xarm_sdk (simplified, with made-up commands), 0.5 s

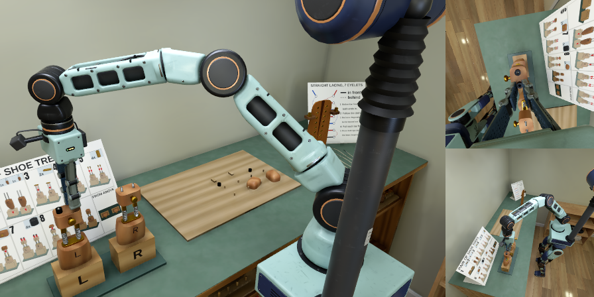R 466 434 290, 0 1 -100, 99 11 0, 14. Base. Camera -309 594 811, 69 -55 -47, -61 -79 3
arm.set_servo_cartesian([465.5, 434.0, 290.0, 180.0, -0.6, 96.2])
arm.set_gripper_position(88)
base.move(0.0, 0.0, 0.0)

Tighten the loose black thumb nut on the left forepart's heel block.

arm.set_servo_cartesian([466.2, 434.1, 288.8, 180.1, 0.1, 32.0])
arm.set_gripper_position(73)
